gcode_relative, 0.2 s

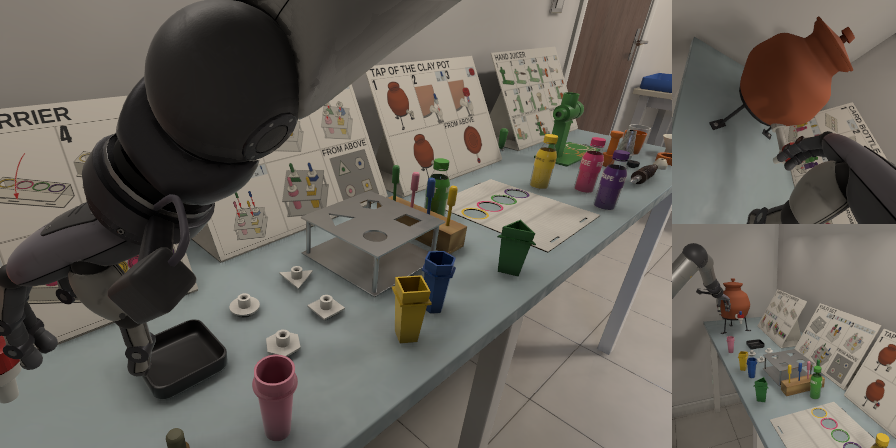R 557 -175 192, 6 -4 -100, 100 -4 6, 55, tips 13 6 105, 20 73 105, 5 73 105, -8 34 56. Base. Camera 389 27 399, 5 -89 -46, -100 -6 2

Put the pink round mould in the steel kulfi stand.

G91 G1 X-8.1 Y-23.5 Z-31.7 A-1.6 B-1.6 C5.7 S55.1
